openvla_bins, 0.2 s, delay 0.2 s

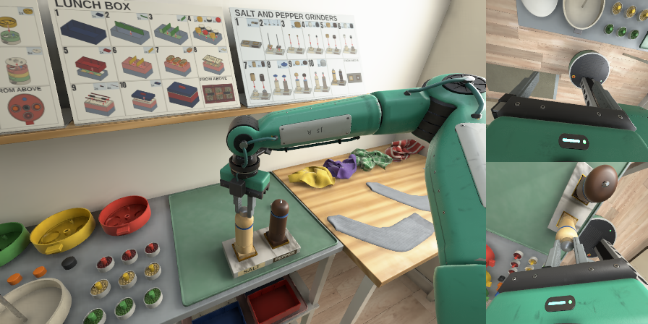R 4 125 526, 0 87 50, 88 23 -41, 25. L -460 185 140, 0 87 50, 93 -19 32, 110. Base. Head -22 30. Camera 567, 0 -86 -50

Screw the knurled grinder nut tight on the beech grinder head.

128 128 128 128 129 128 98 128 128 128 128 128 128 255 128 128 128 128 128
